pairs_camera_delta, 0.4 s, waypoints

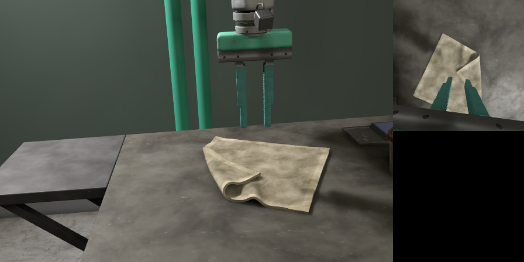R 113 -21 785, 7 93 35, -99 4 10, 33. Camera 389, -7 -93 -35

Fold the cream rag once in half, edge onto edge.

position x=+3 y=+41 z=+14 rotation rx=-0.1 ry=-0.5 rz=-0.2
